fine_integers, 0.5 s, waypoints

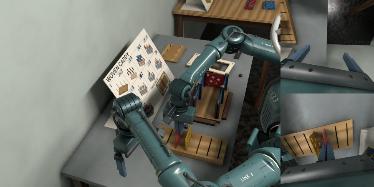R 414 119 77, 1 -1 -100, 98 21 1, 2. L 418 399 215, 0 0 -100, 0 100 0, 110. Base. Camera 31 855 954, 46 -62 -63, -83 -55 -8
41378,11871,7655,19724,24316,1,197,41757,39857,21494,-1,-31415,4,11000,0,0,0

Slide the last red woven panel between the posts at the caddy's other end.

41368,11865,12062,19725,24301,-128,0,41749,39803,21490,-7,-31414,7,11000,19,-3,4
